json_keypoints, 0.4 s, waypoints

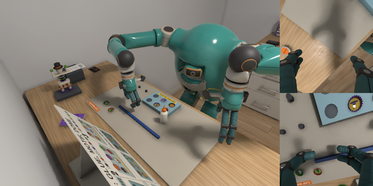R 519 -78 43, -2 0 -100, 21 98 0, 48, tips 0 -34 130, 12 32 131, -12 32 131. L 427 318 130, 0 0 -100, -82 -57 0, 126, tips 0 73 146, 12 -71 147, -12 -71 147. Base. Camera 880 442 557, -51 -63 -59, -75 66 -5
{"right": {"points": [521.6, -78.1, 163.0, 511.8, -111.4, 43.1, 526.3, -44.5, 42.9], "thumb": [0.0, -33.7, 129.5], "index": [11.5, 32.1, 131.2], "middle": [-11.5, 31.6, 131.0]}, "left": {"points": [427.8, 317.6, 250.5, 367.4, 276.0, 130.6, 487.1, 359.9, 130.3], "thumb": [0.0, 72.7, 145.5], "index": [11.5, -70.7, 146.7], "middle": [-11.5, -70.9, 147.1]}, "base": [0.0, 0.0, 0.000]}

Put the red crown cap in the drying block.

{"right": {"points": [599.5, -129.7, 154.0, 574.6, -154.6, 34.3, 621.4, -104.5, 33.7], "thumb": [0.0, -33.5, 130.1], "index": [11.5, 32.3, 131.2], "middle": [-11.5, 31.7, 130.9]}, "left": {"points": [427.8, 317.5, 251.3, 367.5, 275.8, 131.4, 487.2, 359.7, 131.2], "thumb": [0.0, 72.9, 145.6], "index": [11.5, -70.6, 146.8], "middle": [-11.5, -71.1, 147.2]}}
